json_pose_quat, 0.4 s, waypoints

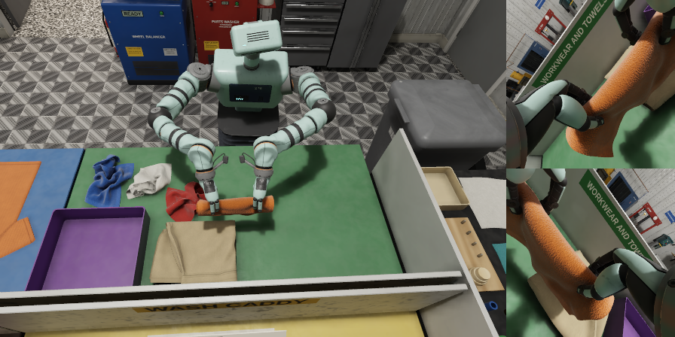R 702 -124 1007, 7 1 -100, 97 24 7, 19, tips 13 23 105, 17 55 106, 3 55 106. L 689 27 1005, 7 0 -100, -100 7 -7, 19, tips 13 -24 105, 18 -54 106, 3 -56 105. Base. Camera 1210 -38 1953, -58 4 -81, 1 100 5
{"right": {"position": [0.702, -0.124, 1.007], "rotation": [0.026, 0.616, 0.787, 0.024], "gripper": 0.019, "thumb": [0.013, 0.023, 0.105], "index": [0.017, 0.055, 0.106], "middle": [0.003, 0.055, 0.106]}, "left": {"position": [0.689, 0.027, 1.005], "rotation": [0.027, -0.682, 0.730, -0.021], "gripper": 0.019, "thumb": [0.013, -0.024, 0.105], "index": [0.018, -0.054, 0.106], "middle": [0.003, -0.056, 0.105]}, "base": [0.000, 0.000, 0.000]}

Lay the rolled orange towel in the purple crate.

{"right": {"rotation": [0.031, 0.618, 0.785, 0.030], "gripper": 0.004, "thumb": [0.012, 0.027, 0.105], "index": [0.018, 0.054, 0.105], "middle": [0.003, 0.054, 0.105]}, "left": {"position": [0.688, 0.027, 1.006], "gripper": 0.004, "thumb": [0.013, -0.026, 0.104], "index": [0.018, -0.052, 0.105], "middle": [0.003, -0.055, 0.105]}, "base": [0.007, -0.095, -0.006]}
